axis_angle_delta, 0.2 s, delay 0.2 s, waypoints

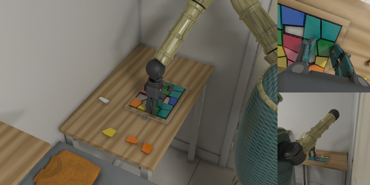R 619 -50 38, 0 0 -100, -9 100 0, 57. Base. Camera 28 978 1173, 41 -63 -66, -84 -55 -1

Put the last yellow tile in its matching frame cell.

position: 0.0 0.0 0.2; rotation: 0.01 -0.01 -1.00 0.5; gripper: 5.7
base: 0.0 0.0 0.0
